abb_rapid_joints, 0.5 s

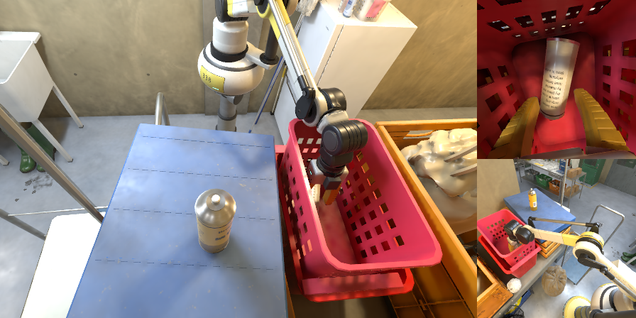R joints -57 65 110 0 82 15, 469 668 203, 7 12 -99, -66 75 4, 73. Torso joints 455. Camera 892 626 836, -51 -28 -81, -60 80 10
MoveAbsJ [-56.5,64.7,109.8,0.5,82.1,15.0], vmax, fine, tool0;
g_MoveTo 72.5;
Set_torso [455.4];

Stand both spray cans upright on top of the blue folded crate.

MoveAbsJ [-56.4,64.7,109.8,0.4,82.1,14.9], vmax, fine, tool0;
g_MoveTo 72.2;
